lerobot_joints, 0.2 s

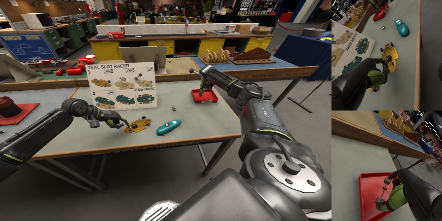R joints 76 60 -76 51 51 -68 65, 559 -638 60, 1 1 -100, 40 -92 0, 52, tips 16 2 125, 16 92 126, 6 45 63, -10 43 56, -22 42 51. L joints 76 21 -78 76 87 -63 -23, 540 4 50, -2 9 -100, -29 95 9, 0, tips 33 -78 94, 29 -110 122, 6 -41 64, -10 -38 58, -22 -38 54. Torso joints 415. Base. Head -30 43. Camera 96 -44 529, 63 -37 -69, -50 -86 0
{"right_j1.pos": 76.2, "right_j2.pos": 59.7, "right_j3.pos": -76.4, "right_j4.pos": 51.4, "right_j5.pos": 50.8, "right_j6.pos": -68.1, "right_j7.pos": 65.4, "right_grip.pos": 54, "right_thumb_x.pos": 16.4, "right_thumb_y.pos": 2.2, "right_thumb_z.pos": 125.0, "right_index_x.pos": 15.7, "right_index_y.pos": 92.4, "right_index_z.pos": 126.1, "right_middle_x.pos": 6.0, "right_middle_y.pos": 45.2, "right_middle_z.pos": 62.8, "right_ring_x.pos": -9.9, "right_ring_y.pos": 43.1, "right_ring_z.pos": 55.9, "right_little_x.pos": -21.7, "right_little_y.pos": 41.5, "right_little_z.pos": 51.2, "left_j1.pos": 75.8, "left_j2.pos": 21.1, "left_j3.pos": -77.9, "left_j4.pos": 76.1, "left_j5.pos": 87.0, "left_j6.pos": -63.5, "left_j7.pos": -22.7, "left_grip.pos": 0, "left_thumb_x.pos": 32.9, "left_thumb_y.pos": -78.4, "left_thumb_z.pos": 94.4, "left_index_x.pos": 28.6, "left_index_y.pos": -109.9, "left_index_z.pos": 121.6, "left_middle_x.pos": 5.7, "left_middle_y.pos": -40.6, "left_middle_z.pos": 63.5, "left_ring_x.pos": -10.0, "left_ring_y.pos": -37.9, "left_ring_z.pos": 58.4, "left_little_x.pos": -22.0, "left_little_y.pos": -37.5, "left_little_z.pos": 54.4, "t1.pos": 415.4, "forward.pos": 0.0, "left.pos": 0.0, "turn_left.pos": 0.0, "pan.pos": -30.3, "tilt.pos": 43.3}

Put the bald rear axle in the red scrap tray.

{"right_j1.pos": 73.9, "right_j2.pos": 58.7, "right_j3.pos": -76.3, "right_j4.pos": 49.7, "right_j5.pos": 50.5, "right_j6.pos": -65.5, "right_j7.pos": 66.2, "right_grip.pos": 38, "right_thumb_x.pos": 18.5, "right_thumb_y.pos": 38.2, "right_thumb_z.pos": 120.9, "right_index_x.pos": 18.0, "right_index_y.pos": 57.2, "right_index_z.pos": 123.0, "right_middle_x.pos": 6.0, "right_middle_y.pos": 44.4, "right_middle_z.pos": 62.4, "right_ring_x.pos": -10.0, "right_ring_y.pos": 43.4, "right_ring_z.pos": 55.6, "right_little_x.pos": -21.0, "right_little_y.pos": 40.6, "right_little_z.pos": 51.8, "left_j1.pos": 75.9, "left_j2.pos": 21.2, "left_j3.pos": -77.9, "left_j4.pos": 76.2, "left_j5.pos": 86.9, "left_j6.pos": -63.5, "left_j7.pos": -22.6, "left_grip.pos": 0, "left_thumb_x.pos": 33.0, "left_thumb_y.pos": -78.8, "left_thumb_z.pos": 94.9, "left_index_x.pos": 28.4, "left_index_y.pos": -109.3, "left_index_z.pos": 121.7, "left_middle_x.pos": 5.8, "left_middle_y.pos": -40.6, "left_middle_z.pos": 63.4, "left_ring_x.pos": -10.0, "left_ring_y.pos": -37.9, "left_ring_z.pos": 58.2, "left_little_x.pos": -21.9, "left_little_y.pos": -36.9, "left_little_z.pos": 55.2, "t1.pos": 415.4, "forward.pos": 0.0, "left.pos": 0.0, "turn_left.pos": 0.0, "pan.pos": -30.2, "tilt.pos": 43.3}
